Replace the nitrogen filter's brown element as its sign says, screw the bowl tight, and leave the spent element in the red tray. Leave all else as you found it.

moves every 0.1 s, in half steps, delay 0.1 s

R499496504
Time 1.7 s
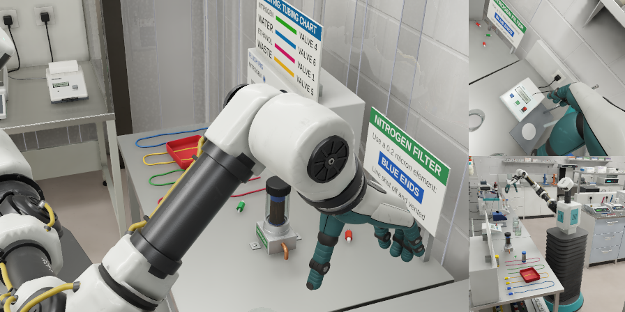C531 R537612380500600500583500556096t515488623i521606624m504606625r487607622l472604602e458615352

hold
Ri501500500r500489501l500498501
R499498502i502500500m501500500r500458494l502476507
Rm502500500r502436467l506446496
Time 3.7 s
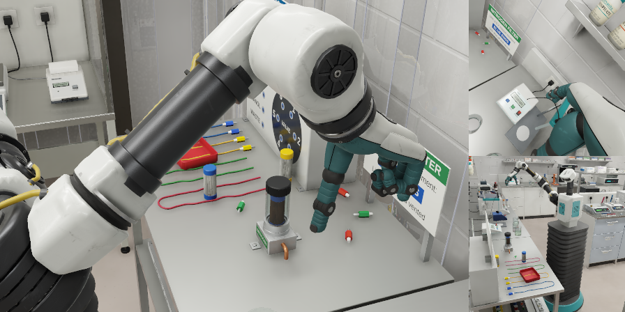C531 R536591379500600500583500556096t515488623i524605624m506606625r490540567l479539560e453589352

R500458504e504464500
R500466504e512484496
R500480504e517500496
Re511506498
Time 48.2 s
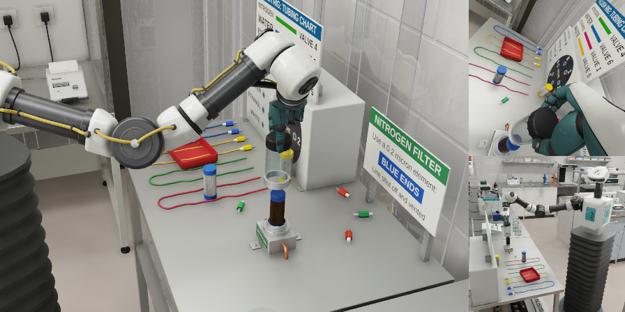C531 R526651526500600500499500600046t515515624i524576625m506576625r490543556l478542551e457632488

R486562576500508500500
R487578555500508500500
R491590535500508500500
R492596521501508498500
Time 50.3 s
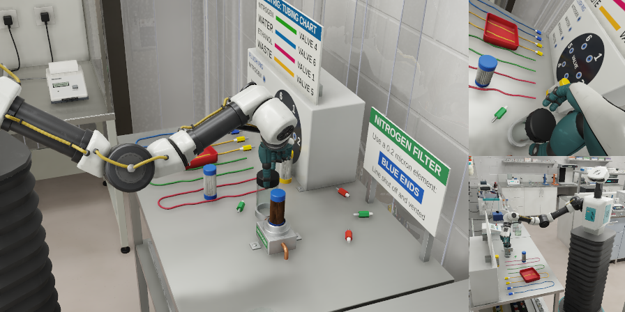C531 R523686546500600500511500599066t515505625i524586626m506586626r490542558l478541553e449651496

R503434448500486500500r500499503l501498504
R507452419500486500500t500502500r500500502l501499503
R509472405500484500500r500500502
R508482407500484500500r500500502l500500502
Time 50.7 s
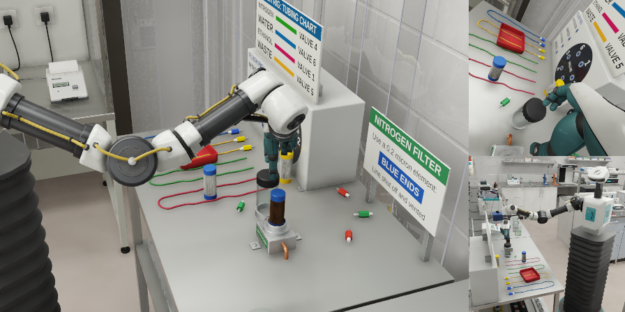C531 R525675532500600500500500600063t515508625i524586626m506586626r490541563l479539558e452644490

R506494427500488500500r500500502
R503506454500492500500l500500501
R497510480r500499501
R496504494r500499501
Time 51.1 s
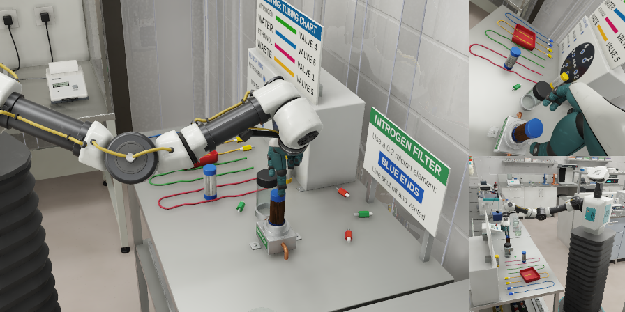C531 R527675518500600500492500600063t515508625i524586626m506586626r490541565l479539559e454638484

hold
hold
R494508498t500504500i500494500m501495500
R494522498i500491500
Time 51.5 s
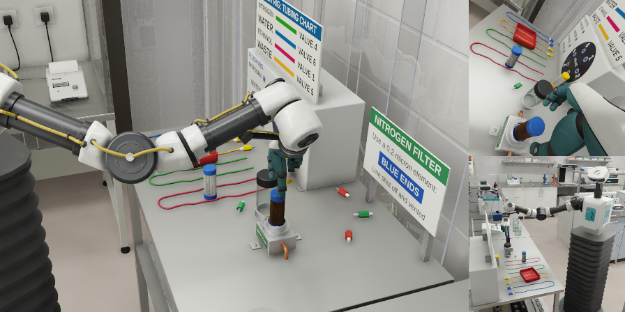C531 R527676518500600500492500600063t515508625i524586626m506586626r490540566l479539560e454638483

R496528500t500504500i500496500m500495500
R496526500t500504500i500495500m500494500
R496514500t500504500
R496502500500500500500t500504500
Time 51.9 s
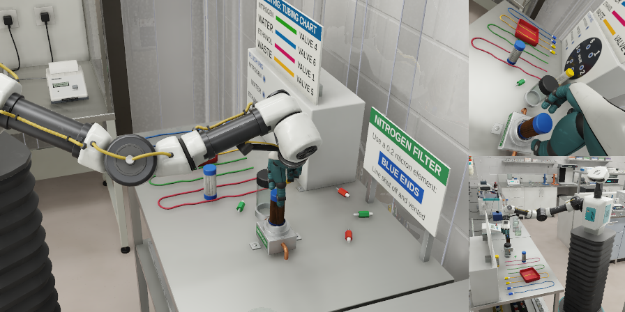C531 R527682518500600500492500600051t515513625i524578626m506579626r490540566l479539560e454640484

Rt500500499
Rt500506499i499496499m500496499r500500499l500500499
Rt500502500i499500500m500500499r499500500l501500500
Ri500501500r499500500
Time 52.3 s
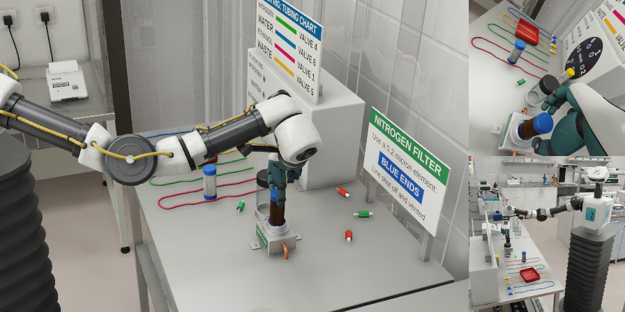C531 R527683518500600500492500600043t515517624i524574625m506575625r490540566l479539559e454640484

Rm500502500r500500501l500500501
R494494498
hold
hold
hold
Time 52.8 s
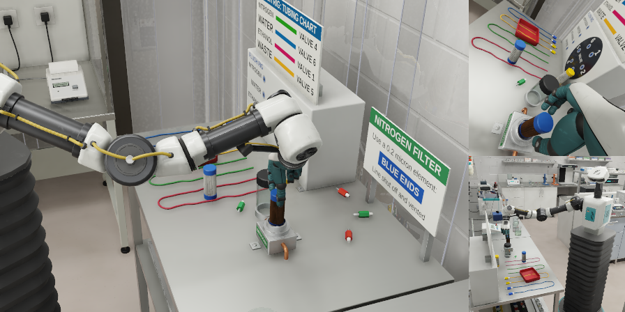C531 R527682517500600500492500600044t515517624i524576625m506576625r490540567l478539560e454640484

Rt500512500i500488500m500489500
hold
Rt500512500i500488500m500488500
Rt501507498i499497499m500498499r500500499l501500499
Rt502523492i498490496m499491495r500500497l501500497
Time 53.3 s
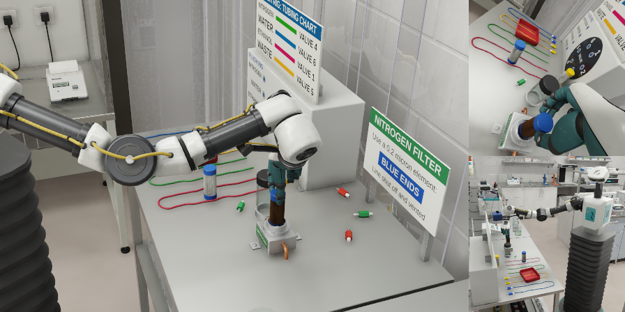C531 R527682518500600500492500600029t515524625i524567626m507568626r490540567l478539560e454640484

Rt504537484i497483493m499485492
R496490500t505539483i497480493m499482492r500500497
R496476500t505539482i497478492m500481492r500500497l501500497
R496456500r500500497
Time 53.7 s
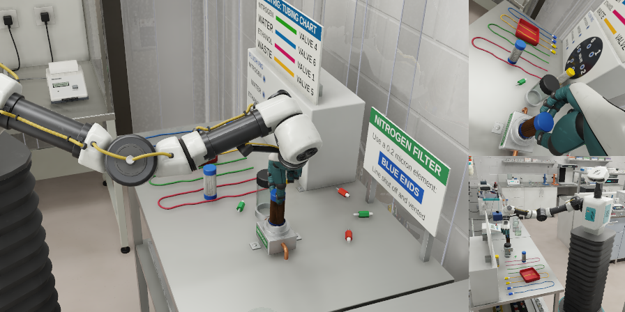C531 R527682517500600500492500600026t515527624i524568625m506568624r490540563l479539557e454640484

R494436500r500500497
R488422510m499480492r500500497l500500498
R477408527
R466422549r500501497l500501498
